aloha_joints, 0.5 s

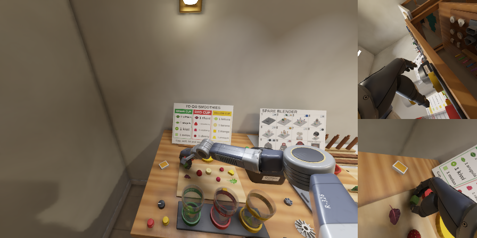R joints 16 88 -110 70 81 -35 22, 596 12 33, 0 0 -100, 76 65 0, 29, tips 15 25 125, 24 68 126, 6 70 125, -9 40 66, -21 39 59. L joints -51 22 -53 83 -61 -69 -4, 281 -256 66, 98 1 -18, -1 100 0, 96, tips 15 12 123, 21 -106 124, 4 -106 125, -13 -107 122, -27 -102 104. Torso joints 607. Base. Camera 124 7 614, 86 8 -50, 9 -100 0
[-0.894, 0.384, -0.928, 1.454, -1.067, -1.203, -0.075, 1.00, 0.015, 0.012, 0.123, 0.021, -0.106, 0.124, 0.004, -0.106, 0.125, -0.013, -0.107, 0.122, -0.027, -0.102, 0.104, 0.277, 1.534, -1.919, 1.216, 1.419, -0.613, 0.381, 0.30, 0.015, 0.025, 0.125, 0.024, 0.068, 0.126, 0.006, 0.070, 0.125, -0.009, 0.040, 0.066, -0.021, 0.039, 0.059, 0.607, 0.000, 0.000, 0.000]

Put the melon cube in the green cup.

[-0.894, 0.384, -0.928, 1.453, -1.067, -1.203, -0.074, 1.00, 0.015, 0.012, 0.123, 0.021, -0.106, 0.124, 0.004, -0.106, 0.125, -0.013, -0.107, 0.122, -0.028, -0.104, 0.102, 0.278, 1.519, -1.925, 1.211, 1.403, -0.602, 0.386, 0.06, 0.015, 0.028, 0.124, 0.024, 0.062, 0.125, 0.006, 0.062, 0.125, -0.010, 0.040, 0.066, -0.022, 0.039, 0.059, 0.607, 0.000, 0.000, 0.000]
